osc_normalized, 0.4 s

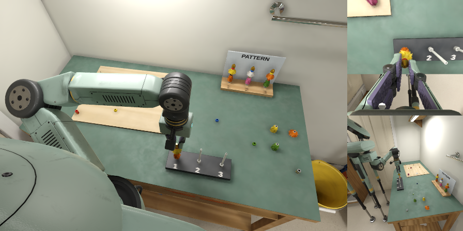R 483 -77 136, 0 0 -100, 0 -100 0, 13. Base. Camera 178 -151 738, 56 15 -82, 22 -97 -2

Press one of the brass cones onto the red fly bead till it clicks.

[0.000, 0.000, -0.024, 0.000, 0.000, 0.000, 1.00, 0.000, 0.000, 0.000]
